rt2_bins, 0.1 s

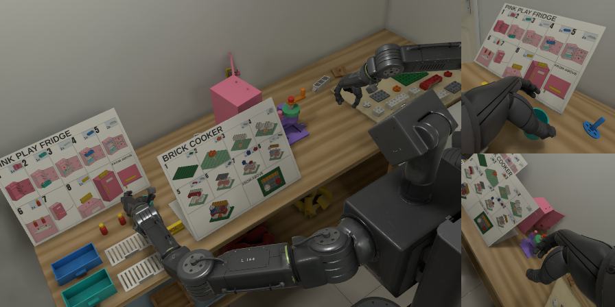R 453 -185 288, 2 0 -100, 94 35 2, 30, tips 12 18 104, 20 60 105, 5 61 105, -8 34 55, -18 33 50. L 703 448 74, 61 -58 -54, -69 -73 0, 67, tips 13 0 105, 20 -79 105, 5 -79 105, -8 -33 55, -18 -33 50. Base. Camera -315 614 1178, 64 -32 -70, -54 -84 -10

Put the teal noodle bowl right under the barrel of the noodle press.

0 121 126 130 127 128 129 159 128 128 128 128 128 128 128 128 128 128 128 128 128 128 128 128 128 128 128 128 128 43 128 128 128 128 128 128 128 128 128 128 128 128 128 128 128 128 128 128
